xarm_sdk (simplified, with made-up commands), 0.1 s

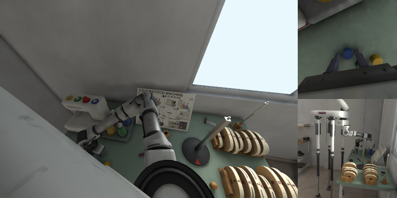R 265 424 759, -1 0 -100, 19 -98 0, 46. Base. Head 29 46. Camera 241 39 1480, 61 33 -72, 48 -88 0
arm.set_servo_cartesian([264.7, 424.0, 759.3, 179.9, 0.8, 10.7])
arm.set_gripper_position(357)
base.move(0.0, 0.0, 0.0)
head.move(28.6, 45.7)

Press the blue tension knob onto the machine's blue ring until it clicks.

arm.set_servo_cartesian([265.0, 423.5, 755.7, 180.0, 0.7, 10.8])
arm.set_gripper_position(141)
base.move(-0.1, -0.1, 0.0)
